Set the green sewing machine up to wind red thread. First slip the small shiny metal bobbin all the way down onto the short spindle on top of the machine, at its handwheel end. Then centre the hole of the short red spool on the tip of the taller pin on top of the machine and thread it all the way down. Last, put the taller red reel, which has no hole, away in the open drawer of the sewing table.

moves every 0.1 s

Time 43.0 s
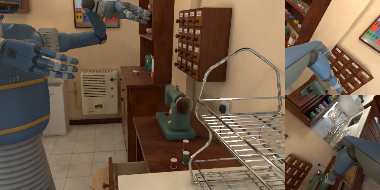C516 R419535516575527560559511420154t526483696i537667699m507668700r478668694e272460453 L494491657583536457451508413154t526517696i537333699m507332700r478331694e418526747

R498499500 L498498500
Li499500500m500503500
Li496500500m500531498r500517502
Li493500499m501570477r500566490
Li491500499m503586440r502594454
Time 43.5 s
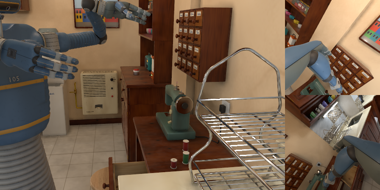C516 R419535516575527560559511420154t526483696i537667699m507668700r478668694e272460453 L495491657583536457451508413132t526517696i532334698m507385688r478376692e418526747

Lm503563432r504581417
Lm503528451r504538425
hold
Lm500502490
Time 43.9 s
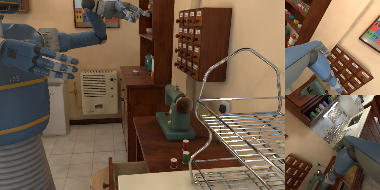C516 R419535516575527560559511420154t526483696i537667699m507668700r478668694e272460453 L494491657583536457451508413110t526518696i527333697m511430627r482435608e418526747

Lm500500493r500500497
hold
L499502499t500494502i500514502
L503510498500500501500t500488502i500519502m500500499
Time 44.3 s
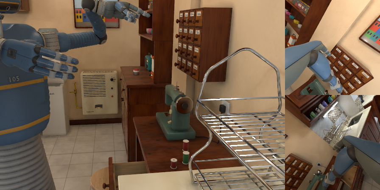C516 R419535516575527560559511420154t526483696i537667699m507668700r478668694e273460453 L495491657583536457451508413103t527515697i527342699m511430620r482435606e418526747

L508522496501500502500i500517501
L514534494501500504500t500488500i500513500
L519544492502500505500t500490499i500513500
L522552491502500506500t500490499i500513500
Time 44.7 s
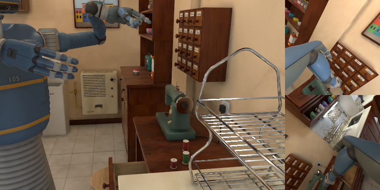C516 R419535516575527560559511420154t526483696i537667699m507668700r478668694e273460453 L500502655581540457451507413077t527499698i527361700m511430620r482435606e416527748

L524557491502500506500t499488500i499513500
L525560490502500506500t499487500i499513500
L525561490502500507500t500487500i500512500
L525562490502500507500t500489500i500512500
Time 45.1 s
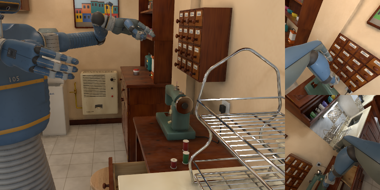C516 R419535516575527560559511420154t526483696i537667699m507668700r478668694e272460453 L508521652578546458450506413055t526484698i526377700m511430620r482435606e414528749

L526562490502500507500t500489500i501512500
L526562491502499507500t500489500i500505500
L526562491502499507500t500490500i500505500
L526562490502499508500t500490500i500503500
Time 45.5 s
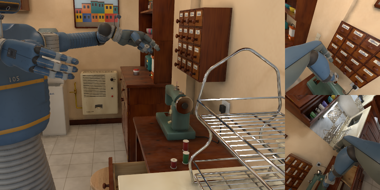C516 R419535516575527560559511420154t526483696i537667699m507668700r478668694e272460453 L516541649575552460450504413038t526471698i527385700m511430619r482435606e417529747

L526562490502500508500t501500500i500501500
L526561490502500507500t501491499i501512498m500500498r500500498
L526560490502500507500t500495500i500501500m500499500r500501500
R498498500 L524558491502500506500t500486498i501510498m500500498r500500498
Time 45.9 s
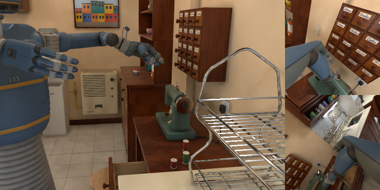C516 R419535516575527560559511420154t526483696i537667699m507668700r478668694e272460453 L525561646571558461450502413028t527464697i528390699m511430618r482436606e422530744

L522553491501500506500t499500501i499496501m500500502r500500501
L519546492501499505500t499501501
L515536494501499505500t500504501
L511526495
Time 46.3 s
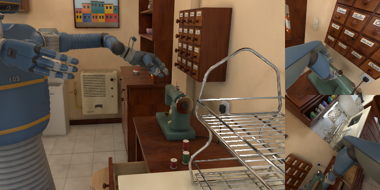C516 R419535516575527560559511420154t526483696i537667699m507668700r478668694e272460453 L531576643568563462451500413028t526463698i527388700m511430620r482435606e427532740

L507517497
L503509498
L501503500501500501500
L499500500
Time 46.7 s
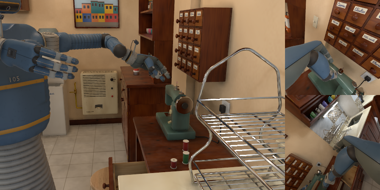C516 R419535516575527560559511420154t526483696i537667699m507668700r478668694e272460453 L533580643567564462451500413028t526463698i527388700m511430620r482435606e429532738

hold
L498498499500500500500
hold
L502499498t500498500i500501500
L509504493t500493499i500506499m500500497r500500498
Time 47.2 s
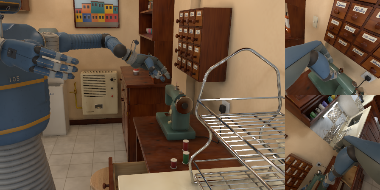C516 R419535516575527560559511420154t526483696i537667699m507668700r478668694e272460453 L533580643567564462451500413027t527462698i527388700m511430620r482435606e429532738

L519511488t500497500i500502500m500499500r500500501
Re505501500 L528517481t501493499i501507499m500500497r500500498e524512476
L533521479t500502501i500499501m500500502r500500501
L532522479i500499500
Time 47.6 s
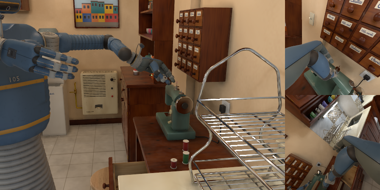C516 R419535516575527560559511420154t526483696i537667699m507668700r478668694e272460453 L542586637566565462450500413021t527458698i528392700m511431618r482435605e435534732

L527522483
L519517487
L512511492
L506505496
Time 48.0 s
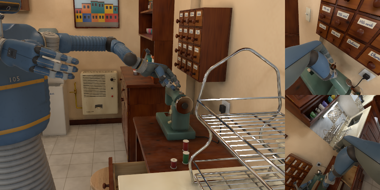C516 R419535516575527560559511420154t526483696i537667699m507668700r478668694e272460453 L549592633566564462451500413024t527460698i528390700m511430620r482435606e440538726

hold
hold
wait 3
L498497500
L497496500
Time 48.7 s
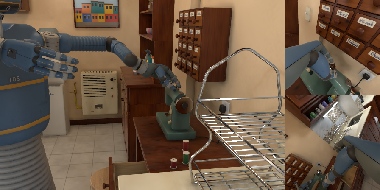C516 R419535516575527560559511420154t526483696i537667699m507668700r478668694e272460453 L549592633567564462451500413024t527460698i528390700m511430620r482435606e440538725

L497495500
hold
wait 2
L499499500
Lt500494499i500503500
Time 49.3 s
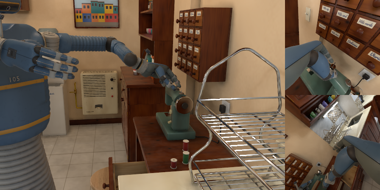C516 R419535516575527560559511420154t526483696i537667699m507668700r478668694e272460453 L549592633567564462451500413024t527460698i528390700m511430620r482435606e440538726

Lt500487500i501511501
Lt500487500
Lt500489500i501512500
Lt500499499i500504499m500500499
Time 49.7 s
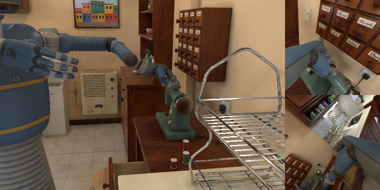C516 R419535516575527560559511420154t526483696i537667699m507668700r478668694e272460453 L549592633567564462451500413009t527450699i529399701m511430620r482435606e440538726

L499499500t500496498i501506498m500500497r500500498
Lm500501495r500500495
Lt501493498i501506498m500501495
Lt500493499m500500495r500500495
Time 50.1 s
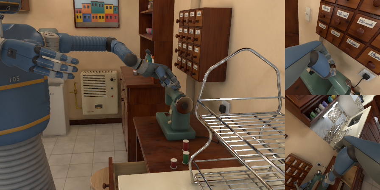C516 R419535516575527560559511420154t526483696i537667699m507668700r478668694e272460453 L549592633567564462451500413009t527450698i529401700m511431615r482435602e440538726

Lm500500495r500500495
Lm500500495
Lt501493498m500500495r500499496
Lt500493498m500500495r500499496
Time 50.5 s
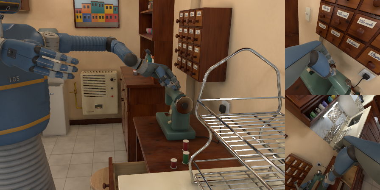C516 R419535516575527560559511420154t526483696i537667699m507668700r478668694e272460453 L549592633567564462451500413008t527450698i529401700m511431609r482435597e440538726

L499497500t501491498i501508498m500500495r500499496
L498492500t500494499i500505499m500499496r500499497
L498486500t500493499i500507499m500499497r500498497
L498477499t500494499i500506499m500498498
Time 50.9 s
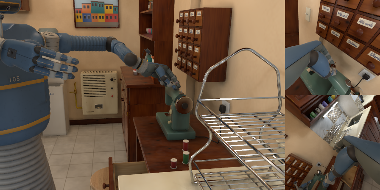C516 R419535516575527560559511420154t526483696i537667699m507668700r478668694e272460453 L549591633567564462451500413009t526449698i529400700m511430604r482433592e440538726

L498469499r500499499
L498463499i501506498m500499500r500499501
L497462499
L498464496t501494498i501507498
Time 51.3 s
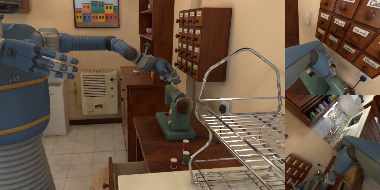C516 R419535516575527560559511420154t526483696i537667699m507668700r478668694e272460453 L549582633567564462451500413009t526449698i529400700m511428603r482432592e440536726

L498470491i501506499r500500499
L498480477t501493498i501507498e515506480
L498493463t501494499e523509469
L500505452t501493499i501508498m500500499e529514458
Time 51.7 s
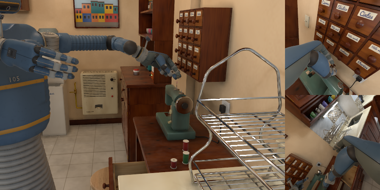C516 R419535516575527560559511420154t526483696i537667699m507668700r478668694e272460453 L548575628566564462450500413009t526449698i529400700m511428603r482432591e443536723

L502514447t501492498i501509498r499499499
L506518452t502492498i501507498m500500498
L507520461t502492498i501509498
L507518473t502491498i502510498
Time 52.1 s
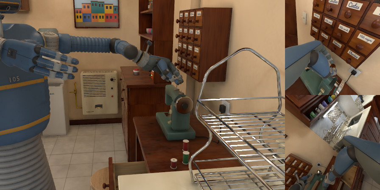C516 R419535516575527560559511420154t526483696i537667699m507668700r478668694e272460453 L550580613567565463451500413009t527449698i529400700m511428602r481431590e451539710

L506514482t501489497i501511497
L503508491t502488497i502512497
hold
Lt502490497i502511497
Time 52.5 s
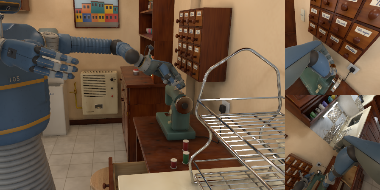C516 R419535516575527560559511420154t526483696i537667699m507668700r478668694e272460453 L552584608567564463451500413008t527449698i529401700m511428601r481431590e453541705

Lt501493498i500507498r500500499
Lt501495499i500506498r501500500
Lm500500501r500501501
L499498499m500500502
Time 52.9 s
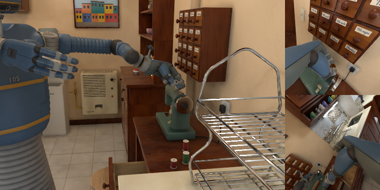C516 R419535516575527560559511420154t526483696i537667699m507668700r478668694e272460453 L552584608567564462451500413009t526450698i529401700m511428601r481431590e453541705

Li501505499r500501502
hold
L498497500
hold
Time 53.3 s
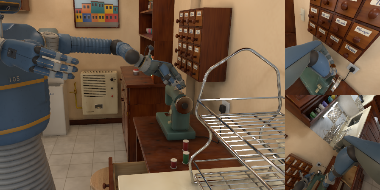C516 R419535516575527560559511420154t526483696i537667699m507668700r478668694e272460453 L552584608567564462451500413009t527449698i529400700m511428603r481432592e453541705

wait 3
L499499500
hold
L499501500
L498503500
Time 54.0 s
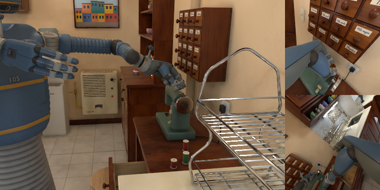C516 R419535516575527560559511420154t526483696i537667699m507668700r478668694e272460453 L552585608567564462451500413009t527449698i529400700m511428603r481432592e453541705

L498504500
L498505499
L498505499
L498505499
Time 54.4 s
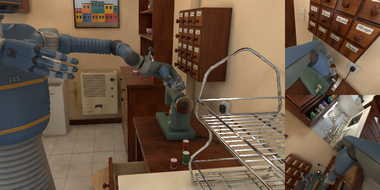C516 R419535516575527560559511420154t526483696i537667699m507668700r478668694e272460453 L552587608567564462451500413009t527449698i529400700m511428603r481432592e453542705

L498505500
L499505500
L499505500
L499505500
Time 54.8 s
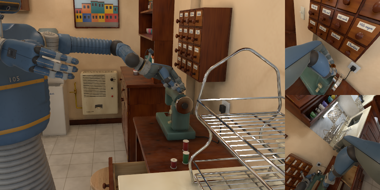C516 R419535516575527560559511420154t526483696i537667699m507668700r478668694e272460453 L552589608567564462451500413009t527449698i529400700m511428603r481432592e453542705

L498505500
L498504500
L498503500
hold
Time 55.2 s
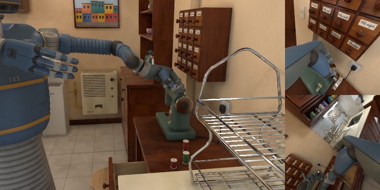C516 R419535516575527560559511420154t526483696i537667699m507668700r478668694e272460453 L552591608567564462451500413009t527449698i529400700m511428603r481432592e453543705

hold
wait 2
Lt501498499i500503499
Lt500499500i500501500
Lt500502500i500498500
